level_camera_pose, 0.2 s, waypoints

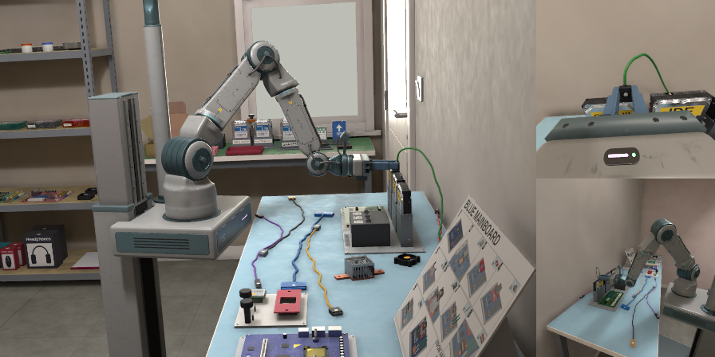R 348 405 1935, 100 4 -8, -8 -1 -100, 21. Base. Camera 571, -1 22 98, 100 5 0
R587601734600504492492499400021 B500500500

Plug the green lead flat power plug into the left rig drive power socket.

R587601734600506492492499400000
